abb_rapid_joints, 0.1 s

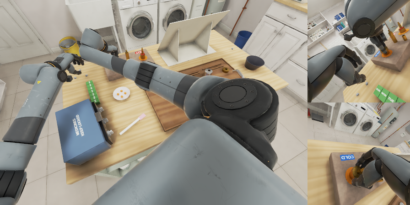R joints 60 17 -32 39 8 -84 85, 759 -260 87, 0 4 -100, 47 -88 -3, 36, tips 15 19 124, 26 72 125, 6 71 124, -14 42 56. L joints 52 16 -41 70 46 -34 -1, 745 -79 148, 33 -33 -88, -62 63 -47, 32, tips 17 -23 124, 26 -71 125, 6 -71 124, -15 -71 121. Torso joints 727. Base. Head -40 57. Camera 104 -45 589, 42 -36 -83, -65 -76 0
T_ROB_R: MoveAbsJ [60.1,16.6,-32.0,39.5,8.4,-83.9,85.2], vmax, fine, tool0;
T_ROB_R: g_MoveTo 35.7;
T_ROB_R: Set_thumb [15.1,19.4,124.1];
T_ROB_R: Set_index [25.8,71.9,124.8];
T_ROB_R: Set_middle [5.6,71.3,124.2];
T_ROB_R: Set_ring [-13.5,42.4,56.4];
T_ROB_L: MoveAbsJ [52.3,16.0,-40.9,69.6,46.3,-34.2,-0.8], vmax, fine, tool0;
T_ROB_L: g_MoveTo 31.6;
T_ROB_L: Set_thumb [17.1,-22.7,123.8];
T_ROB_L: Set_index [25.7,-70.8,124.7];
T_ROB_L: Set_middle [5.6,-70.7,124.4];
T_ROB_L: Set_ring [-14.7,-71.1,121.1];
Set_torso [727.2];
Set_base [0.0,0.0,0.0];
Set_head [-40.3,56.6];

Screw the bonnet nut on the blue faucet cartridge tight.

T_ROB_R: MoveAbsJ [55.3,20.0,-31.1,48.7,9.4,-81.0,75.5], vmax, fine, tool0;
T_ROB_R: g_MoveTo 37.4;
T_ROB_R: Set_thumb [15.1,17.9,124.1];
T_ROB_R: Set_index [25.8,72.5,124.6];
T_ROB_R: Set_middle [5.6,71.9,124.1];
T_ROB_R: Set_ring [-13.4,42.0,56.9];
T_ROB_L: MoveAbsJ [52.4,16.0,-40.9,69.6,46.3,-34.2,-0.7], vmax, fine, tool0;
T_ROB_L: g_MoveTo 31.7;
T_ROB_L: Set_thumb [17.2,-22.4,123.9];
T_ROB_L: Set_index [25.5,-70.9,124.7];
T_ROB_L: Set_middle [5.6,-70.1,124.6];
T_ROB_L: Set_ring [-15.1,-71.0,121.2];
